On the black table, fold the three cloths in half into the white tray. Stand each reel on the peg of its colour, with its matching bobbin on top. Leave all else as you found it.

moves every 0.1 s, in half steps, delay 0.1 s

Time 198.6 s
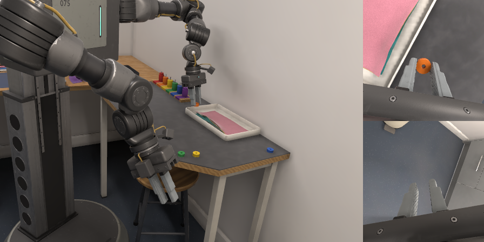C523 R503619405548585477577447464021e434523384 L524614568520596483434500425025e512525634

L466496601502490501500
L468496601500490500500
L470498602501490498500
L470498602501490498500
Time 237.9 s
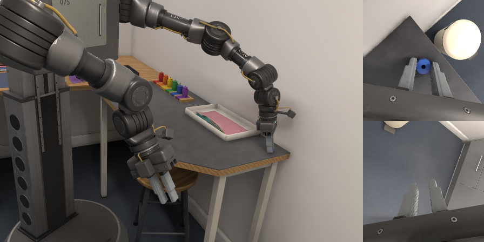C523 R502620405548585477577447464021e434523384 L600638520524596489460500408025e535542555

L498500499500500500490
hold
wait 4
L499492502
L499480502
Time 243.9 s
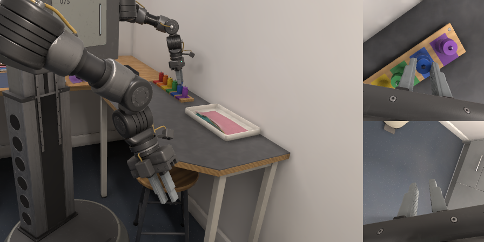C523 R502620405548585477577447464021e434523384 L509622663525596492471500404025e434535663

L500510500
L500506500
hold
hold
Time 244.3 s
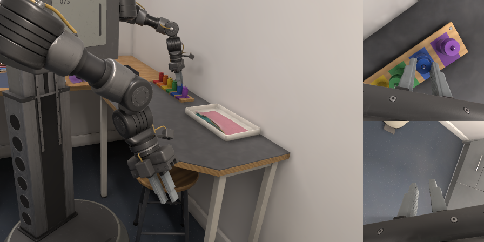C523 R502620405548585477577447464021e434523384 L509624663525596492471500404025e434536663

hold
L500500500500500500511
hold
hold
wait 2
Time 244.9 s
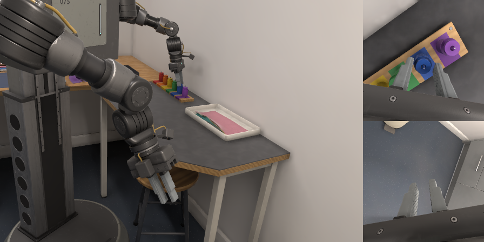C523 R502620405548585477577447464021e434523384 L509624663525596492471500404036e434536663

hold
R500500500500500500540 L498496499
R500500500500500500540 L498488499
R500500500500500500540 L500476500
R500500500500500500540 L500460500
R500500500500500500540 L494446498500498500512
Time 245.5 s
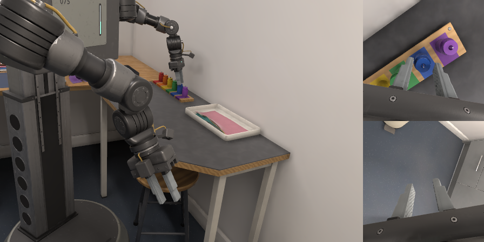C523 R502620405548585477577447464041e434523384 L509621663525596493471500404036e434535663

R498500499500500500540 L485436496500496503500e482472500
R498500499500500500540 L469434493501494506536e479466501
L455436489502490507500e469444500
L443444484501488508527e465422495
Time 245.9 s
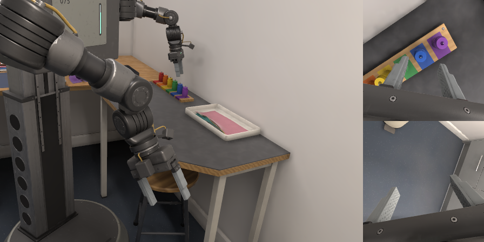C523 R502620405548585477577447464098e434523384 L506608662524597494474500403060e430528663

L439450483502488510500e465418492
L434458482502490510514e461436488
L429464483500490510500e453452485
L426472486500488510508e453452482
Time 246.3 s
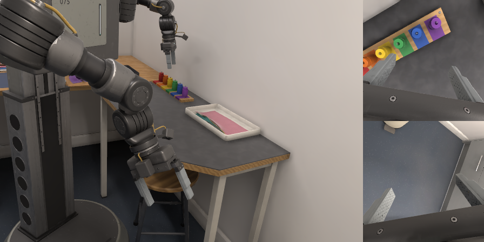C523 R503620405548585477577447464109e434523384 L493597658518598497482501402099e422513662

L431480487501490508500e460446480
L442488488501492508500e474446481
L461494491501494506500e488444483
L480496496e499452486
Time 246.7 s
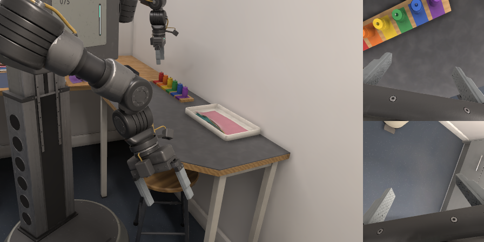C523 R502620405548585477577447464109e434523384 L479593655512599499490500401107e414502657

hold
L497500500
hold
hold
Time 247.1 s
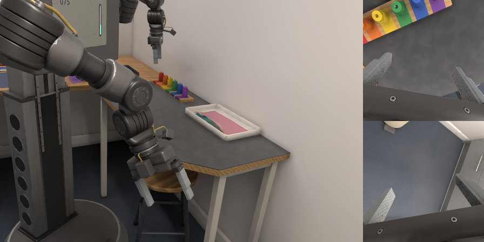C523 R502620405548585477577447464109e434523384 L476592654511599499491500400107e414496655

hold
hold
hold
hold
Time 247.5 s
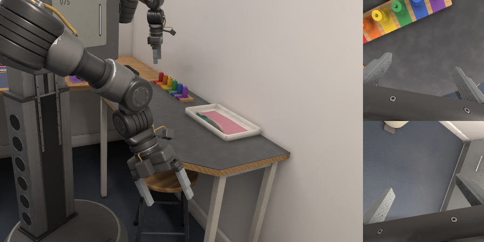C523 R502620405548585477577447464109e434523384 L476592654511599499491500400107e414496655

hold
hold
hold
hold
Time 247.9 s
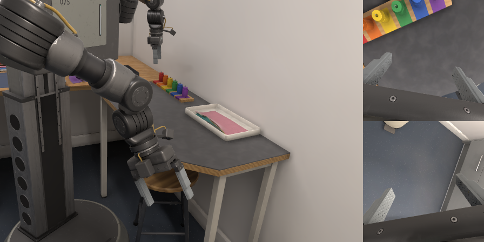C523 R502620405548585477577447464109e434523384 L476592654511599499491500400107e414496655

done
